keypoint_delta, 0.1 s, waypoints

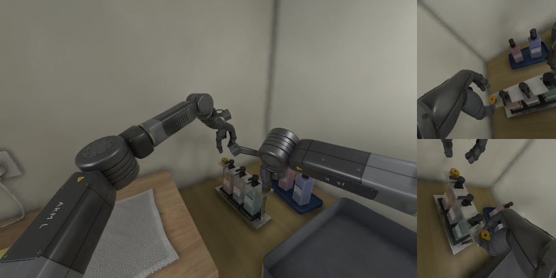R 166 366 418, -1 100 0, 36 0 93, 18, tips 20 30 124, 19 64 125, 5 62 125, -10 41 57, -22 41 51. L 50 295 579, 0 100 0, -74 0 -67, 42, tips 15 -18 124, 23 -75 126, 6 -75 125, -10 -40 66, -21 -39 60. Base. Head 25 14. Camera 1292, -3 40 92, 100 7 0

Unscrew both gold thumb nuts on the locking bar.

R520496503507500515496499487t500544475i501473488m500478488r499501499l500501500 L500501500497500496503500503t500500500i500500500m500499500r500500500l500500500 B500500500 E499500
